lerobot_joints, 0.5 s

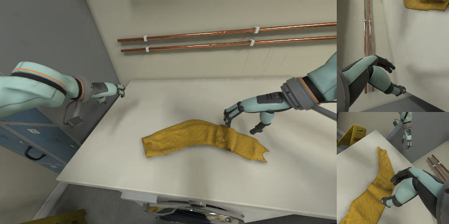R joints 84 65 -34 115 129 -88 18, 489 -99 78, 2 8 -100, 22 97 8, 47, tips 13 9 104, 18 69 105, 3 69 105. L joints 140 111 -107 134 81 -63 26, 530 326 104, 48 44 -76, -73 68 -7, 52, tips 13 -7 105, 18 -72 106, 3 -71 105. Torso joints 105. Base. Head 15 24. Camera 254 24 330, 70 23 -67, 24 -97 -8
{"right_j1.pos": 84.0, "right_j2.pos": 65.4, "right_j3.pos": -34.2, "right_j4.pos": 115.1, "right_j5.pos": 129.2, "right_j6.pos": -87.9, "right_j7.pos": 17.6, "right_grip.pos": 58, "right_thumb_x.pos": 12.6, "right_thumb_y.pos": 9.4, "right_thumb_z.pos": 104.2, "right_index_x.pos": 17.8, "right_index_y.pos": 69.1, "right_index_z.pos": 105.2, "right_middle_x.pos": 3.2, "right_middle_y.pos": 69.0, "right_middle_z.pos": 105.2, "left_j1.pos": 140.2, "left_j2.pos": 110.9, "left_j3.pos": -106.8, "left_j4.pos": 134.2, "left_j5.pos": 81.5, "left_j6.pos": -62.9, "left_j7.pos": 25.6, "left_grip.pos": 65, "left_thumb_x.pos": 13.2, "left_thumb_y.pos": -6.6, "left_thumb_z.pos": 104.9, "left_index_x.pos": 18.1, "left_index_y.pos": -71.8, "left_index_z.pos": 105.6, "left_middle_x.pos": 3.2, "left_middle_y.pos": -71.2, "left_middle_z.pos": 105.2, "t1.pos": 104.8, "forward.pos": 0.0, "left.pos": 0.0, "turn_left.pos": 0.0, "pan.pos": 14.9, "tilt.pos": 24.0}

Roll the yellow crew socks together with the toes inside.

{"right_j1.pos": 72.1, "right_j2.pos": 68.2, "right_j3.pos": -24.3, "right_j4.pos": 118.0, "right_j5.pos": 128.8, "right_j6.pos": -78.8, "right_j7.pos": 8.7, "right_grip.pos": 62, "right_thumb_x.pos": 12.2, "right_thumb_y.pos": 8.4, "right_thumb_z.pos": 104.2, "right_index_x.pos": 17.8, "right_index_y.pos": 69.7, "right_index_z.pos": 105.1, "right_middle_x.pos": 3.2, "right_middle_y.pos": 70.5, "right_middle_z.pos": 105.2, "left_j1.pos": 140.2, "left_j2.pos": 110.8, "left_j3.pos": -106.7, "left_j4.pos": 134.2, "left_j5.pos": 81.5, "left_j6.pos": -63.0, "left_j7.pos": 25.7, "left_grip.pos": 65, "left_thumb_x.pos": 13.1, "left_thumb_y.pos": -6.9, "left_thumb_z.pos": 104.9, "left_index_x.pos": 18.1, "left_index_y.pos": -72.0, "left_index_z.pos": 105.6, "left_middle_x.pos": 3.3, "left_middle_y.pos": -71.2, "left_middle_z.pos": 105.2, "t1.pos": 104.8, "forward.pos": 0.0, "left.pos": 0.3, "turn_left.pos": 0.0, "pan.pos": 14.9, "tilt.pos": 24.1}
